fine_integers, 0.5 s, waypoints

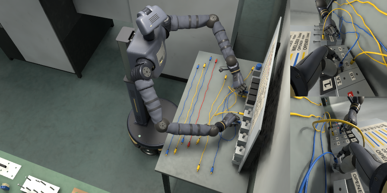R 679 -185 51, 72 29 -63, 3 89 45, 12, tips 16 27 124, 16 65 125, 7 44 67, -10 41 60, -22 40 54. L 681 25 109, 71 -2 -71, 2 100 0, 11, tips 16 -29 124, 16 -65 125, 6 -44 66, -10 -41 60, -22 -41 54. Base. Camera 581 -1163 1689, -27 50 -82, 94 34 -11
67898,-18482,5074,2687,22983,5289,1237,1630,2676,12420,1566,6475,12546,656,4352,6711,-1026,4077,5963,-2195,3985,5426,68052,2537,10871,273,23553,-97,1064,1607,-2853,12378,1592,-6453,12497,626,-4381,6575,-968,-4064,5993,-2204,-4055,5384,0,0,0

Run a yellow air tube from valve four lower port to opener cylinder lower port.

60999,-27413,9560,4292,23278,609,1042,1481,2787,12421,1558,6544,12552,615,4336,7397,-1020,4020,6588,-2085,3940,5965,60662,5768,15757,-3737,23321,1527,1090,1573,-2887,12428,1494,-6584,12532,638,-4335,7330,-968,-4065,6506,-2136,-3913,5940,-10,0,-1
